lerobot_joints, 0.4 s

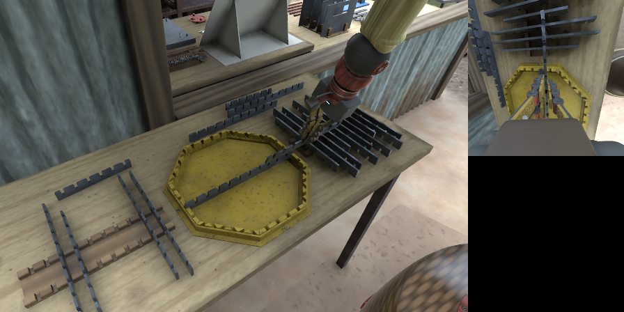R joints 18 37 1 123 74 6 -6, 577 -143 139, 30 1 -95, -95 -9 -30, 5. Torso joints 385. Base. Camera 141 358 662, 61 -38 -69, -50 -86 3
{"j1.pos": 17.7, "j2.pos": 37.0, "j3.pos": 1.4, "j4.pos": 122.8, "j5.pos": 73.8, "j6.pos": 6.3, "j7.pos": -5.8, "grip.pos": 4, "t1.pos": 384.6, "forward.pos": 0.0, "left.pos": 0.0, "turn_left.pos": 0.0}

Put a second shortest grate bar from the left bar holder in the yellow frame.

{"j1.pos": 14.6, "j2.pos": 43.7, "j3.pos": -9.9, "j4.pos": 124.3, "j5.pos": 26.3, "j6.pos": 9.0, "j7.pos": 44.6, "grip.pos": 0, "t1.pos": 384.6, "forward.pos": 0.0, "left.pos": 0.0, "turn_left.pos": 0.0}
